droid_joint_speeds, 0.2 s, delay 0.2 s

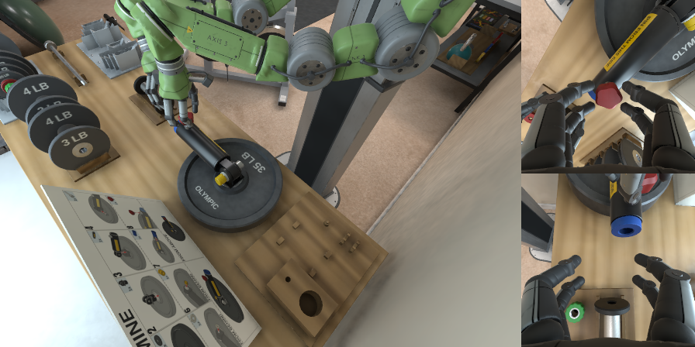R joints 25 -14 52 62 89 -147 30, 437 -231 94, -2 53 -85, 98 19 9, 76, tips 18 -46 147, 18 46 147, -18 46 147, -18 -46 147. L joints -39 6 54 46 51 -136 -40, 452 -106 141, -2 1 -100, 64 77 -1, 39, tips 19 27 146, 18 -28 147, -18 -28 147, -18 28 146. Torso joints 790. Base. Camera 596 405 653, -35 -41 -84, -82 56 7

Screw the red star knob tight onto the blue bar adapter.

[0.00, 0.01, -0.03, 0.01, -0.02, 0.02, -0.02, 0.39, 0.000, 0.000, 0.000, 0.000, 0.000, 0.000, 0.000, 0.000, 0.000, 0.000, 0.000, 0.000, 0.00, -0.06, 0.17, -0.20, -0.10, 0.15, 1.91, 0.70, 0.000, 0.000, 0.000, 0.000, 0.000, 0.000, 0.000, 0.000, 0.000, 0.000, 0.000, 0.000, 0.006, 0.000, 0.000, 0.00]
